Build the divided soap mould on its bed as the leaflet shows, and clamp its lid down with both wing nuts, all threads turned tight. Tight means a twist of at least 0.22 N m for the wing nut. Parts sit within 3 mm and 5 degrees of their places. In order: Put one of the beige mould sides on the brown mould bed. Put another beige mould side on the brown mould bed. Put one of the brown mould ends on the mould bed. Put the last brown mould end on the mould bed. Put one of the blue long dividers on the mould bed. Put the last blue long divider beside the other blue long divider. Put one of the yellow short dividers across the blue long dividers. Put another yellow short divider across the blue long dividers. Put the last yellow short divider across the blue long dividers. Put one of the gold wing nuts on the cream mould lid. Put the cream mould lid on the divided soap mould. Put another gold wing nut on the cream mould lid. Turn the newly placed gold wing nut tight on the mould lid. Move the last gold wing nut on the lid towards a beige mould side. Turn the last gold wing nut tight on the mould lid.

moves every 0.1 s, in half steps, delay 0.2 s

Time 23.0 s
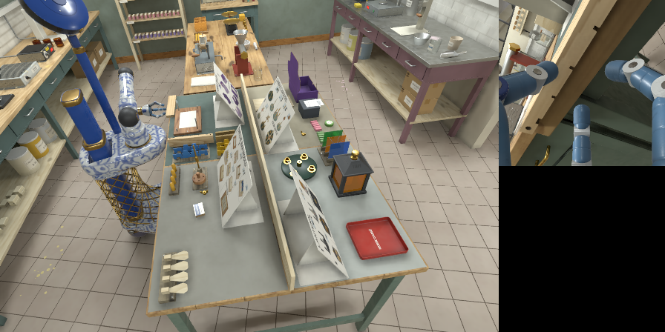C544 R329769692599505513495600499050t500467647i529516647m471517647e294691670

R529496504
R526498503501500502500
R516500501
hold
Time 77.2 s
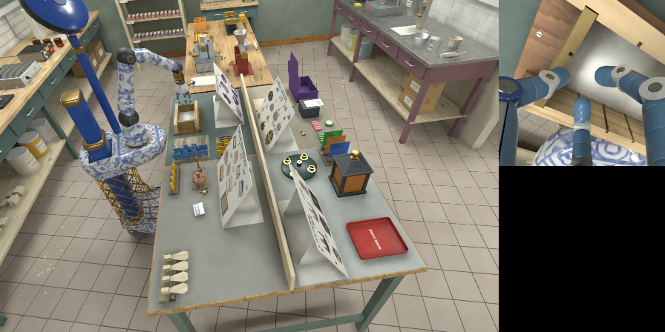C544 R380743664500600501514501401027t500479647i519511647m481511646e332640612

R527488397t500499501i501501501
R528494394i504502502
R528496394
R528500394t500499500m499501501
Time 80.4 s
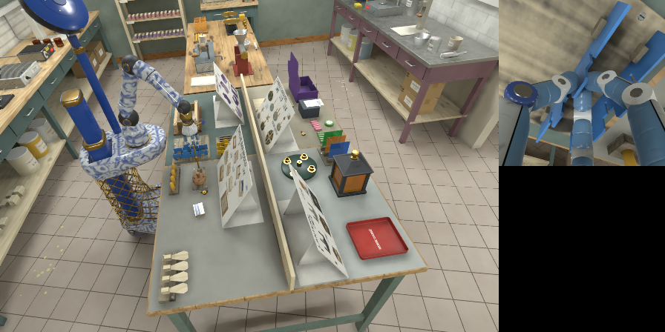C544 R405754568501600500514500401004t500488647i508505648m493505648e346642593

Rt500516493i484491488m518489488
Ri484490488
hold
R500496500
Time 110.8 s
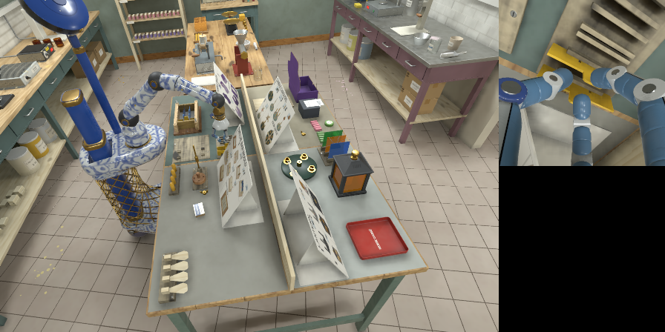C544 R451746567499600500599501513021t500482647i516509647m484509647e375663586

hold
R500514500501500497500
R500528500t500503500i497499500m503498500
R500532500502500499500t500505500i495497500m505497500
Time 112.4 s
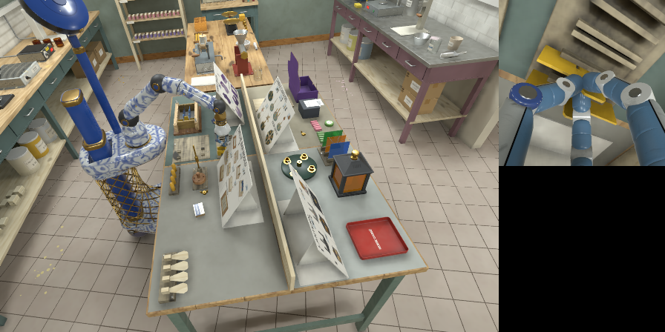C544 R452754566501600501599499513000t500494646i508504647m493504646e377665585

R500484500
R495470504
R479462525
R458462548
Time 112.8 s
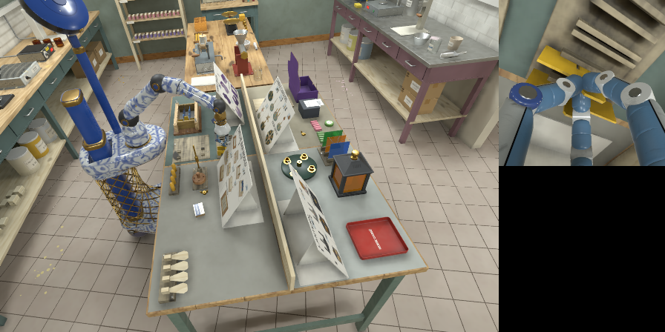C544 R452752566501600501599499513000t500494646i507503646m493503646e377665585

R444462564
R437464569
R436464572
R435464574i488496494m511495494
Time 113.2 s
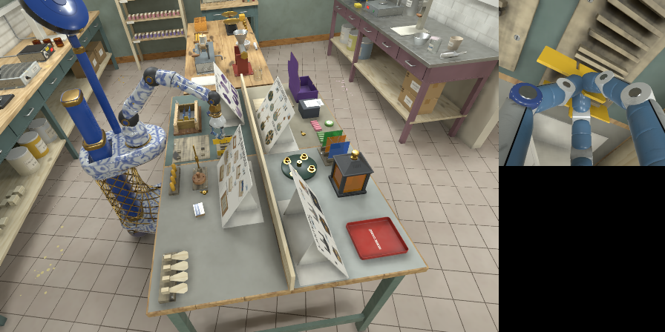C544 R444744575501600501599499513000t500494646i507503646m493503646e368656589

R435466574
R435468574
R435468574
R433468575
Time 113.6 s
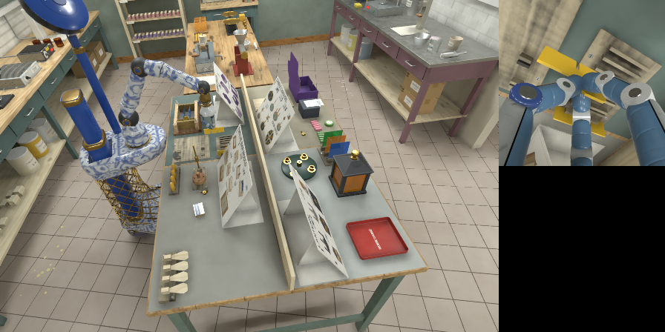C544 R430737590501600501599499513000t500494646i507504647m493503646e353646595

R433472575
R434474577
R434478577
R432482576
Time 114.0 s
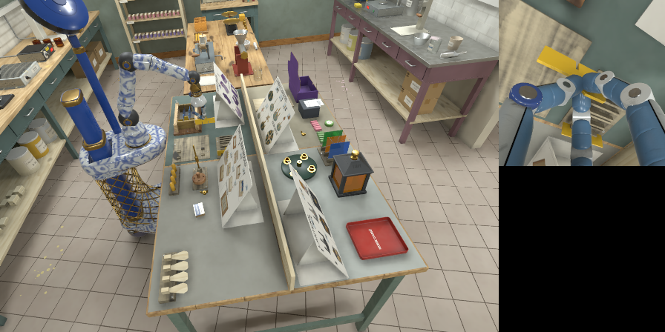C544 R415731606501600501599499513000t500494646i507504647m493504646e339640598

R432486576
R432492578
R432504578
R435516574
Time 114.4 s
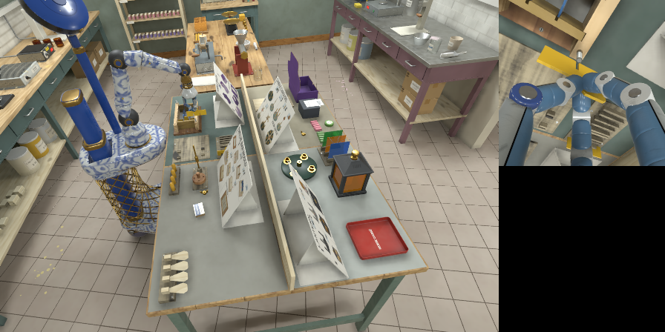C544 R401727623501600500599499513000t500494646i507504647m493504646e328637598

R440524570
R444528564
R455530550
R468528535501500502500
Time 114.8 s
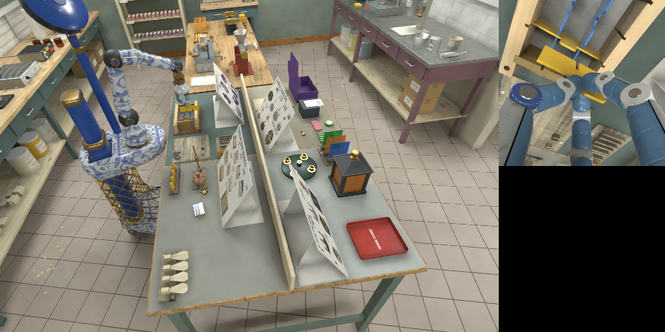C544 R387730639501600500599499513000t500494646i507504647m493504646e322637599

R482518519
R494506507
hold
hold
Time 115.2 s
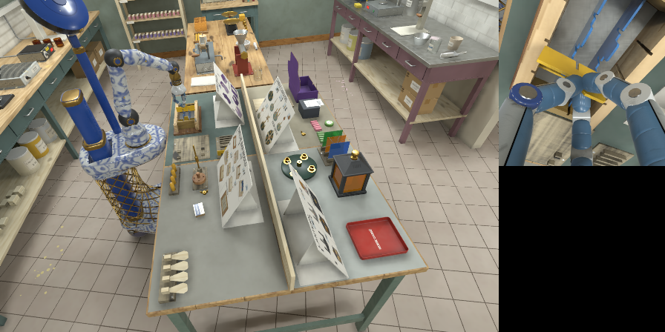C544 R379735647500600500599500513000t500494646i507504647m493504646e323637601

hold
R495502503501498493500
R491506504500496487500
R492506502499498489500
R497508499
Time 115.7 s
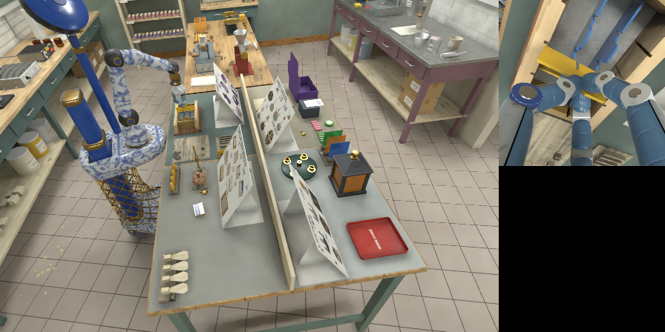C544 R379736647502600500599498514000t500494646i507504647m493504646e322637600

R498506501
R496504500
R497504499
R502504499500500504500i488496493m512496494
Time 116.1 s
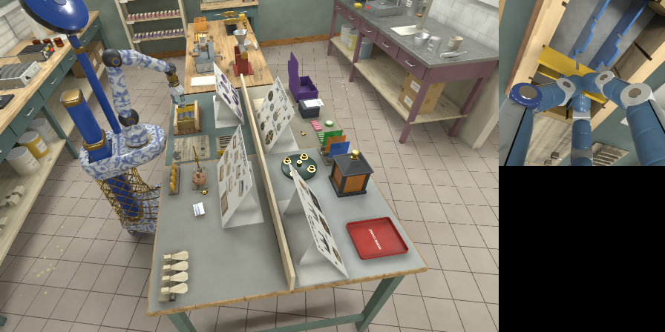C544 R378737647507600500599493515000t500494646i507504647m493504646e321636600

R504504500499500507500
R504504500498500505500
R504502500499500503500
hold
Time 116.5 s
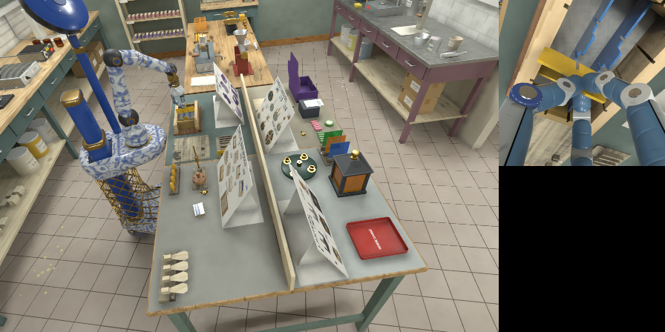C544 R378738647504600500599496515000t500494645i507504647m493504646e322637601

hold
hold
R498514501
R498528501
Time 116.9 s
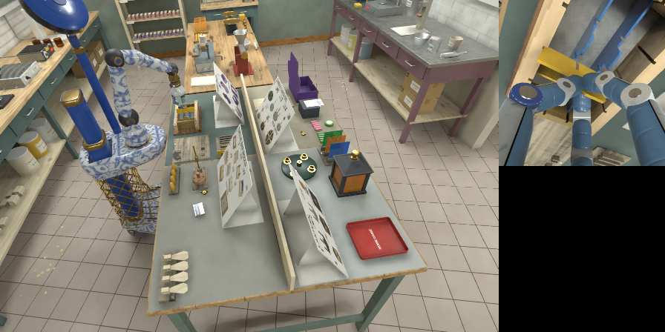C544 R378739647503600499599497515000t500494645i507504647m493504646e323637601

R500534500
R499532498
R499522498
R500512500
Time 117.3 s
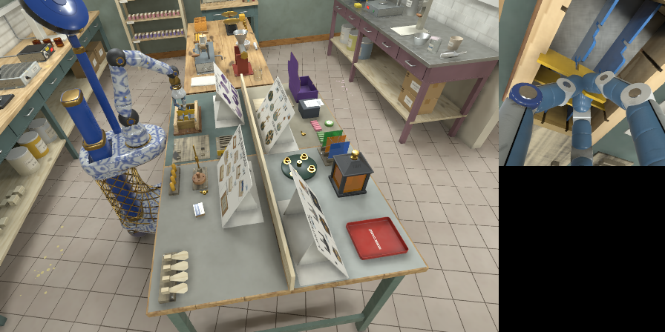C544 R378744648503600499599497515000t500494645i507504647m493504646e325637603

R500506500
R500504500
hold
hold
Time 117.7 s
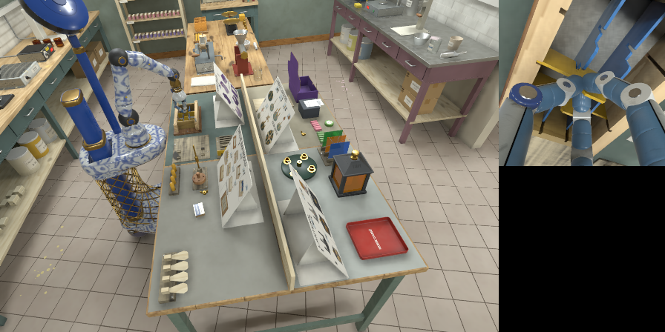C544 R378747647503600499599497515000t500494645i507504647m493504646e327638604

R498500501
hold
R500502500
R500512500t500503498i489497494m510496494
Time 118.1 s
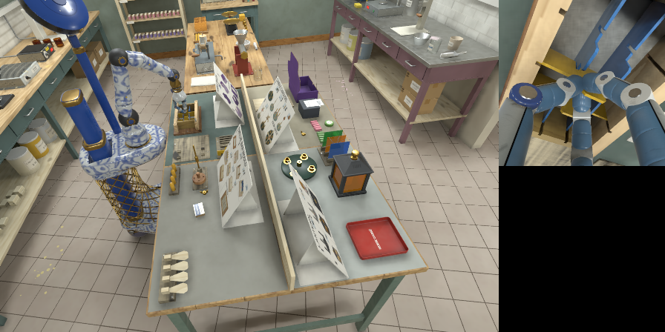C544 R378747647503600499599497515000t500494645i507504647m493504647e327638604

R500520500t500502499i491498495m509497495
R500520500
R500514500m510497495
R500506500
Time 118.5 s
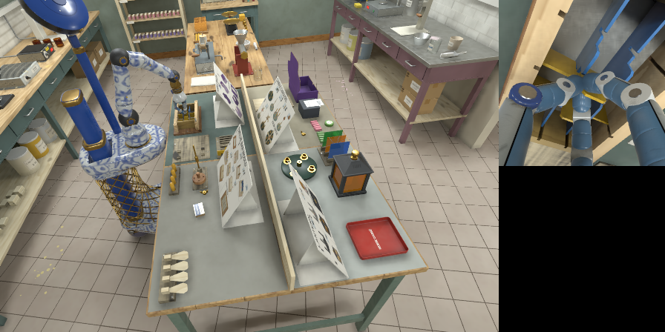C544 R378750647503600499599497515000t500494645i507504647m493504646e329638605

hold
hold
hold
R500502500t500501500i495499498m505498498
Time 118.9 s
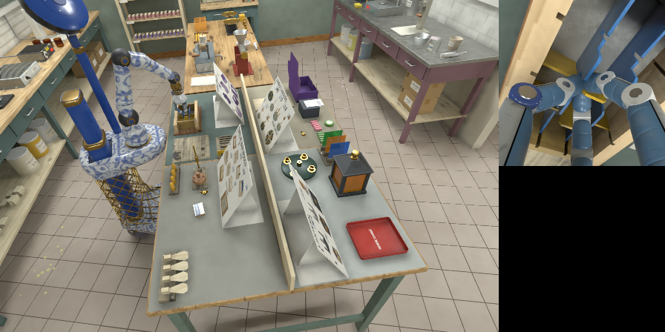C544 R378752647503600499599497515000t500494646i507504647m493504646e330638605

Rt500501500i499500500m501500500
R500504500t500499500i501501500m499500500
Rt500498500i501501500m499501500
Rt500496500i502501499m498501499
R501502502t500495501i502501500m498502500
Rt500491502i505503500m495503500
Rt500490502i503502500m497503500
R499498498t500490502
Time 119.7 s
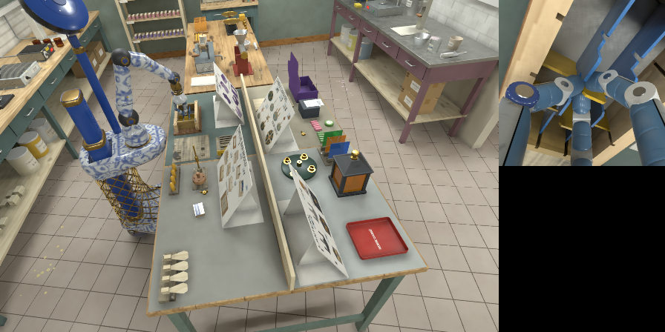C544 R378752647503600499599497515004t500493645i510506646m490505646e330638605

R499482498t500491503m499501500
R504466494t500490502i503502500m497501500
R524460471t500497500m497501500
R547464445t500501499
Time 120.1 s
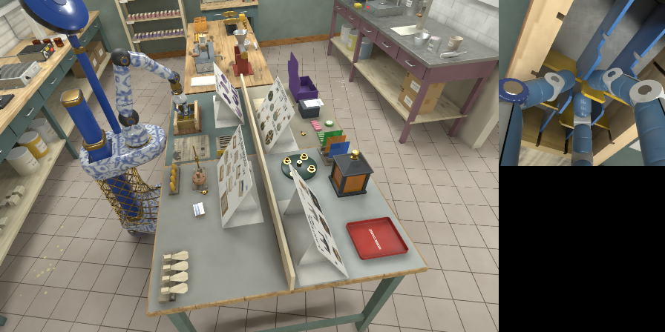C544 R378750647503600499599497515015t500483647i513507646m487508647e329638605

R561468428t500504499
R564470420
R566472419499500503500
R566472419
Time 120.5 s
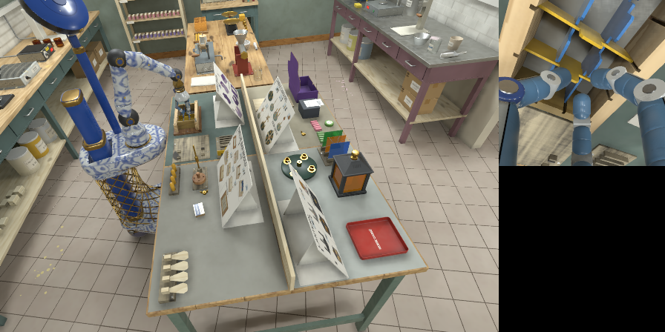C544 R387742637503600500599497515021t500481646i515509647m485509647e326637601

R568472418
R567474421
R568478418
R568484418498502501500
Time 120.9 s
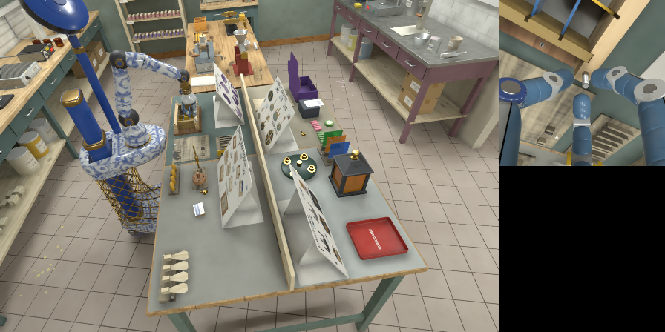C544 R401736620501600500599499515020t500482646i516509647m485509647e330638599

R569492415
R570502417
R568512418
R566518419
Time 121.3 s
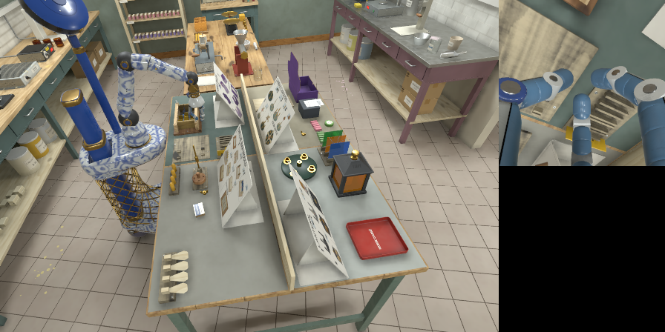C544 R416732602500600500599500514020t500482646i516509647m485509647e340640597

R568522418
R568526418
R568528418500502500500
R566526419
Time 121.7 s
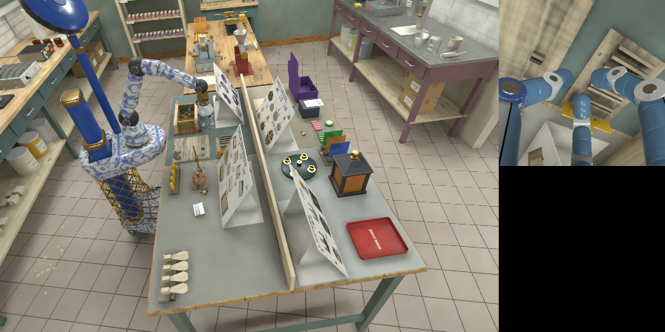C544 R430736584500600500599500514020t500482646i516509647m485509647e354647594

R567526421
R562528425
R550532442
R534530460
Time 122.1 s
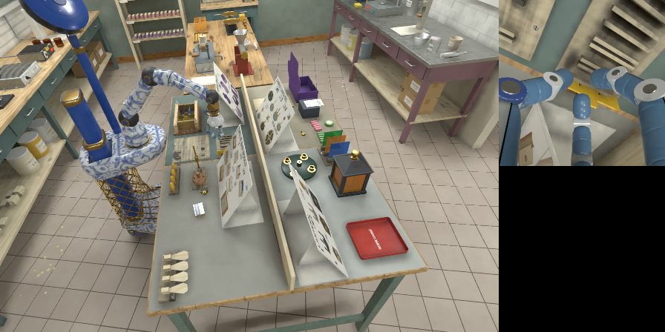C544 R445741566499600501599501514020t500482646i516509647m485509647e370658586

R518518481499500498500
hold
hold
hold
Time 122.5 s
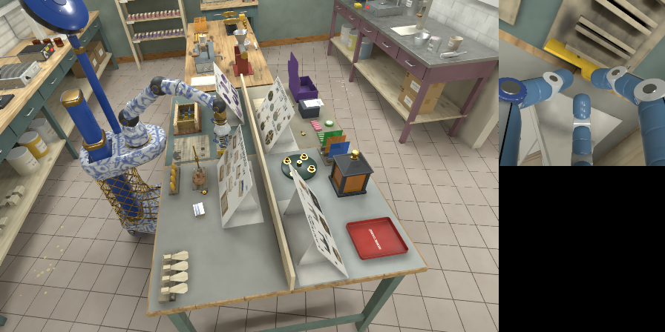C544 R453747557499600500599501514020t500482646i516509647m485509647e378667581

R501514502
R503528501t500502500i498498500m502499500
R503532501502500499500t500504500i496497500m504498500
R500526500t500504500
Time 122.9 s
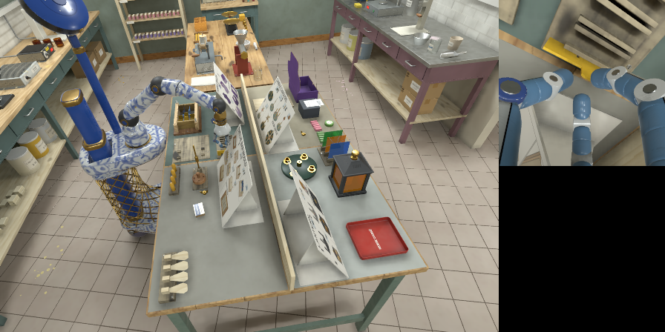C544 R453748557500600500599500514020t500482646i516509647m485509647e378667581

R497516499t500504500i495498500m504498500
R498506501t500504500i495498500m504497500
Rt500504500i495498500m504497500
Rt500504501i495497500m505497500
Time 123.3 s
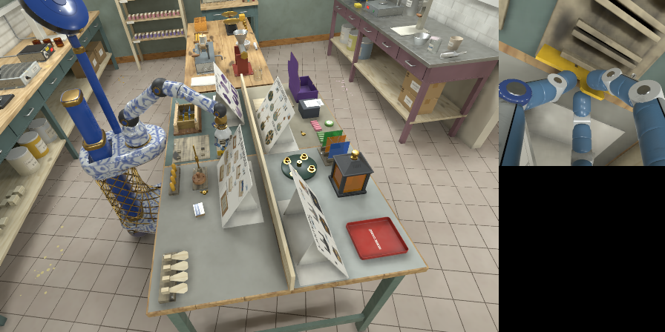C544 R453754557500600501599500514011t500486646i512507647m488507647e379669580

Rt500504501i495497500m505497500
Rt500505500i499499499m501500499
Rt500502499i497498498m504498498
Rt500504497i492495495m508496495
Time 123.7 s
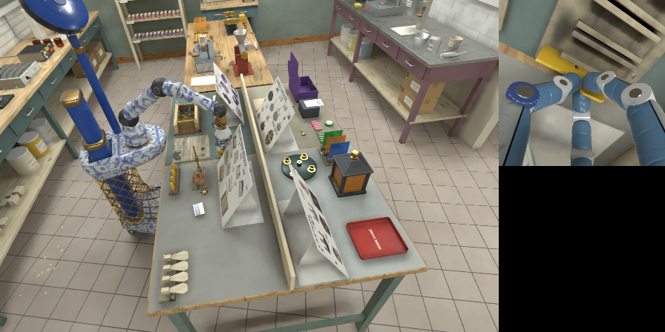C544 R453753557500600501599500514003t500491647i508505648m492504648e379668580

Rt500506496i488493493m512493493
Rt500508495i487493492m513493492
R500498500t500507496
R500484500
R498468505
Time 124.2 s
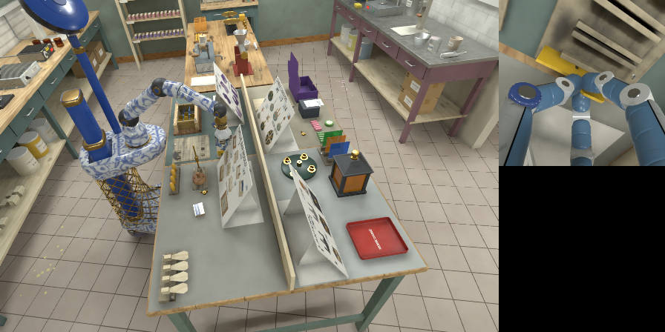C544 R453754557500600501599500514000t500493646i507503647m493503647e379669580

R480460527
R461458553
R447458571
R443462577
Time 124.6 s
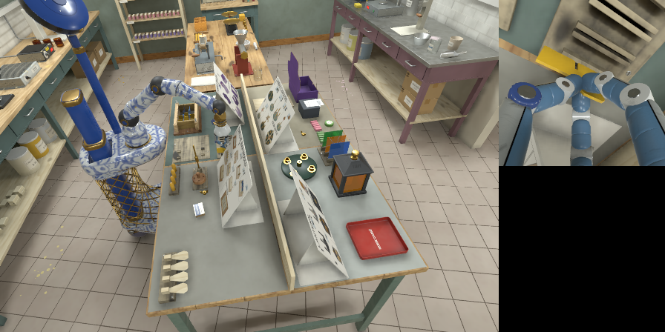C544 R451748559500600501599500513000t500493646i507503647m493503646e376665582

R440462581
R439462583
R440462581i487495493m512495493
R440464581
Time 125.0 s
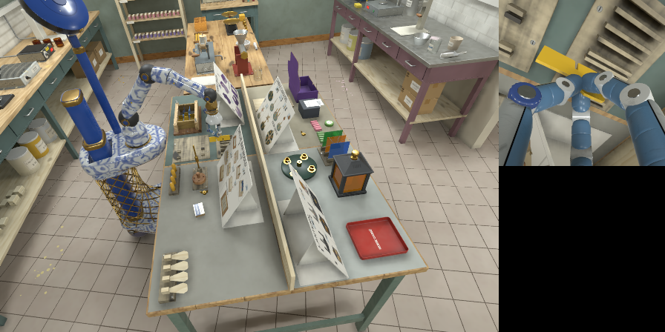C544 R439740576501600501599499514000t500493646i507503647m493503646e363652590

R439464583
R439466583
R439470583
R438476584
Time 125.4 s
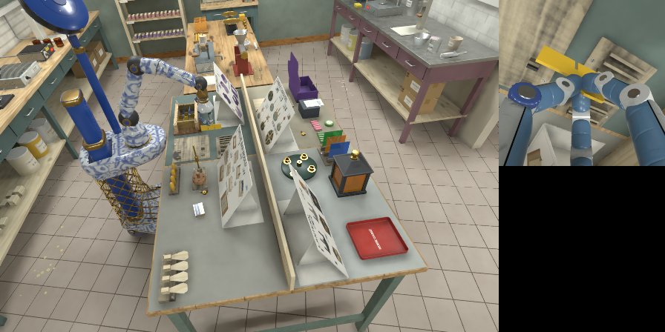C544 R426732593501600501599499513000t500493646i507504647m493503647e349644596

R437484587
R437494589
R437502587
R436508585
